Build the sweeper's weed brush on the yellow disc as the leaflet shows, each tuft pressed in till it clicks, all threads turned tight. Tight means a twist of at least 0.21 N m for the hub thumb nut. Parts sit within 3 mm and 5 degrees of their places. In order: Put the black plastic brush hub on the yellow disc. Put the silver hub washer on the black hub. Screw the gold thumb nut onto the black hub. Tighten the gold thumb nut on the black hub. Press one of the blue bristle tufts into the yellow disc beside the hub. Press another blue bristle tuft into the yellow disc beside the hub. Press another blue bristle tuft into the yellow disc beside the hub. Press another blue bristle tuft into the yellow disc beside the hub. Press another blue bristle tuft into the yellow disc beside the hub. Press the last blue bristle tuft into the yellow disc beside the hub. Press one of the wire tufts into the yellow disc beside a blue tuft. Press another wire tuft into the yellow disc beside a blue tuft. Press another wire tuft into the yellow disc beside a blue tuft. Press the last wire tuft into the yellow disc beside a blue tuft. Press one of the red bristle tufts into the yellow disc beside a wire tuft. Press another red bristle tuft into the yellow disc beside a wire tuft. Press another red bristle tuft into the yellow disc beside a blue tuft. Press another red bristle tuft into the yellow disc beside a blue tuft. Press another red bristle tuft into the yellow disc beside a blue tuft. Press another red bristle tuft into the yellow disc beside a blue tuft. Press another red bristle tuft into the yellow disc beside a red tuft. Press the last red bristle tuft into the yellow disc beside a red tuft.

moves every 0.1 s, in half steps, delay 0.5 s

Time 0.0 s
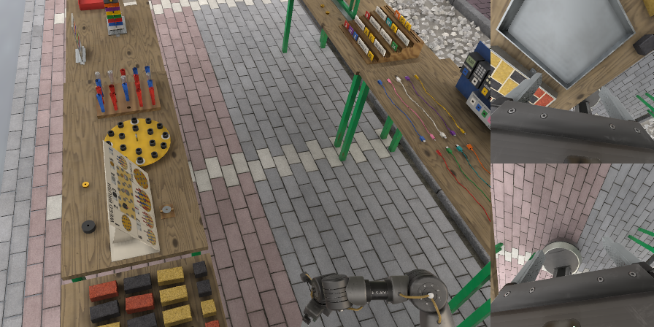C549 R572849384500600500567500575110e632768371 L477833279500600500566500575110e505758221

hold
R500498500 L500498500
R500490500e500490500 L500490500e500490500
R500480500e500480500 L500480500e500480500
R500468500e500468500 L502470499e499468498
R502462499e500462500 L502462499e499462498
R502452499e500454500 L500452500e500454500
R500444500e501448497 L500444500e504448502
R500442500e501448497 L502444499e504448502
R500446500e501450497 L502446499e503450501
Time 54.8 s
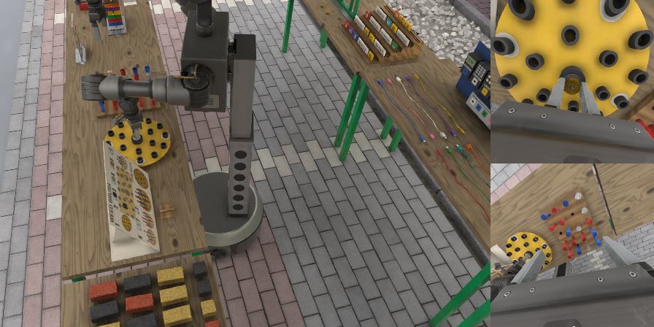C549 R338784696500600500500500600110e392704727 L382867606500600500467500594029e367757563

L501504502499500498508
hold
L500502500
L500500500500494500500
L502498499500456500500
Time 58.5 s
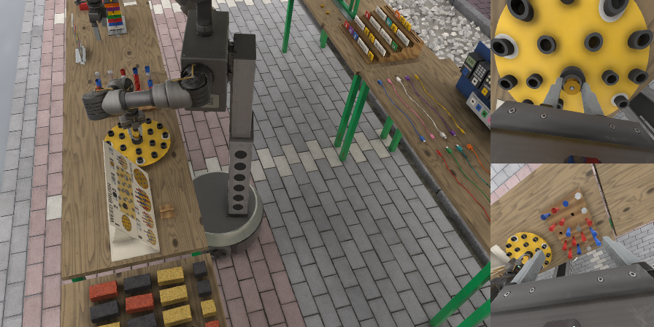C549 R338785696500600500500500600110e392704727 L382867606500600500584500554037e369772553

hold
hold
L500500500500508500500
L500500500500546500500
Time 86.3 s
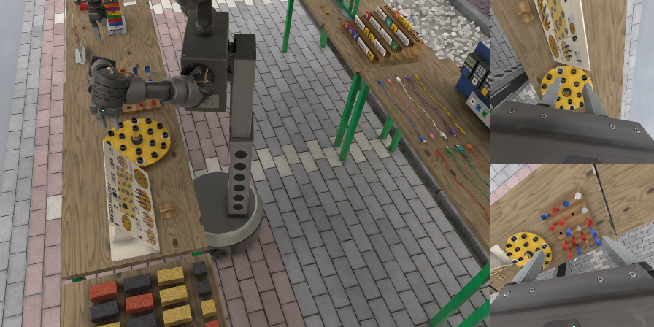C549 R338784696500600500500500600110e392704727 L375802548500600501402500519042e406711498

hold
hold
B500500501
B496500508
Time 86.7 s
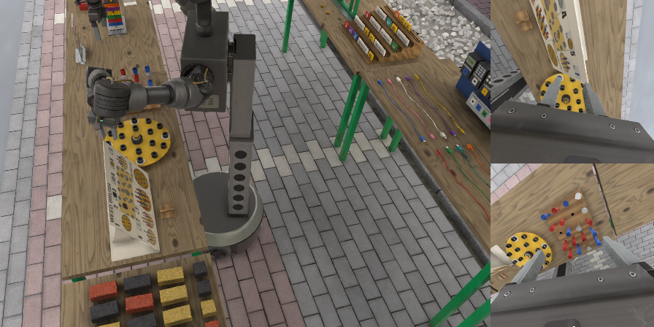C549 R338785696500600500500500600110e392704727 L374808545500600500402500519042e405714497

B489500522
R503498498 B481499540
L510498494 B475499555
R508492490 B470498565
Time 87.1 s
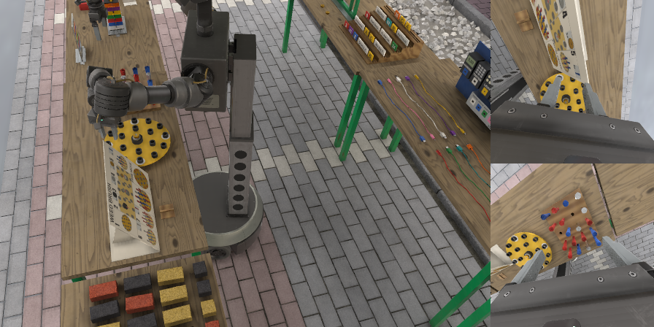C549 R339784696500600500500500600110e392704727 L375808545500600500402500519042e405714497

B466498571
R502500499 L503500501500498500500 B465498574
B466498572
B469498566
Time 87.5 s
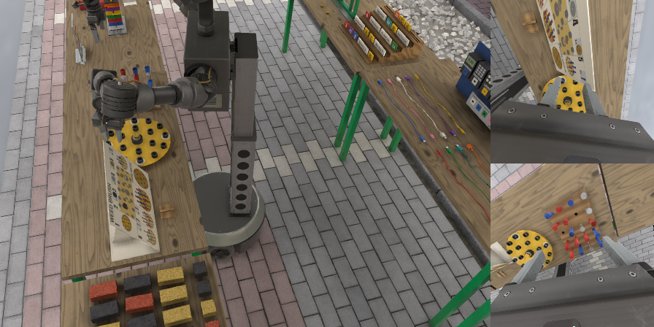C549 R337785686501600500492500600110e389704718 L386808538500600499401500512042e424714491

B473498556
B479499543
L494500501 B486499528
R493502504 B494500512
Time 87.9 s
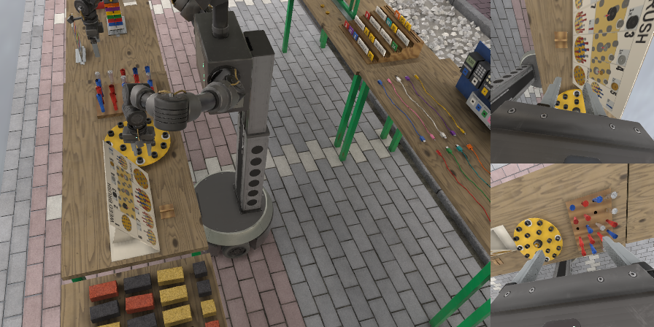C549 R343784655500600500472500596110e385704698 L420808521500600500400500490042e468715483

R493504507 L490500504
hold
hold
hold
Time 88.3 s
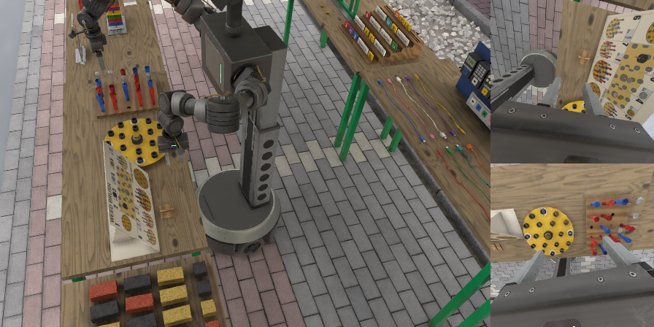C549 R351784635500600500458500591110e386704685 L448808514500600500403500475042e496715484

hold
hold
L498500501
L497500502500502500500
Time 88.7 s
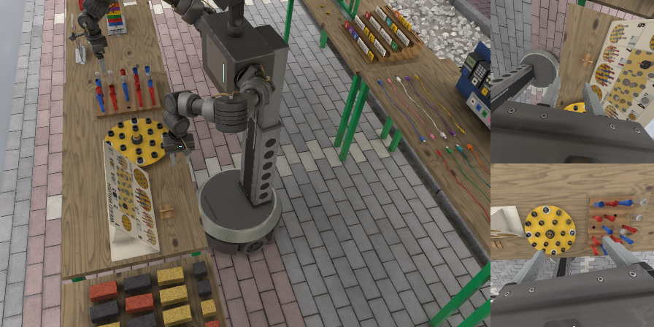C549 R350785635500600500457500590110e386704686 L448808514500600500403500474042e496714484

hold
hold
R492482514500484500460
R478472530500468500460
